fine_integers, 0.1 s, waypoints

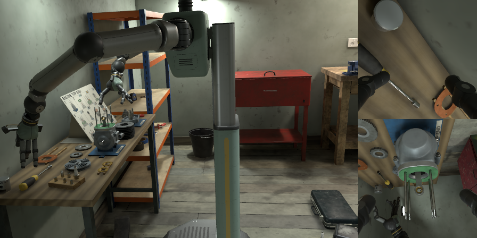R 488 -129 227, 0 71 -70, -100 0 0, 100, tips 0 -60 145, 23 102 129, 0 58 147, -23 103 129. L 712 368 144, 49 -14 -86, 63 -63 46, 65, tips 0 42 145, 23 -100 132, 0 -40 147, -23 -102 129. Base. Camera -113 1534 596, 14 -95 -27, -99 -13 -5
48832,-12887,22727,-17518,17615,7359,9998,0,-5985,14529,2303,10246,12928,0,5783,14688,-2303,10291,12873,71201,36764,14358,24963,11223,5776,6488,0,4234,14488,2303,-9957,13190,0,-4024,14660,-2303,-10230,12926,0,0,0

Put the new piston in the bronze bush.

48839,-12925,22776,-17485,17608,7325,10012,0,-5936,14543,2303,10253,12821,0,5826,14691,-2303,10254,12821,74283,40407,13332,28160,7654,8098,6367,0,4188,14486,2303,-10237,12920,0,-4088,14661,-2303,-10268,12984,-26,4,-9
